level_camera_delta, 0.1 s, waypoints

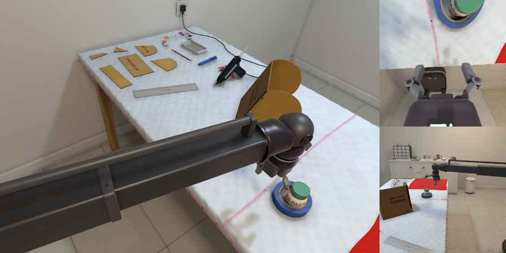R 243 543 379, 1 100 -1, 60 -1 -80, 70. Camera 671, 4 68 73, 100 -6 0

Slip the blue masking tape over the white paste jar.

done
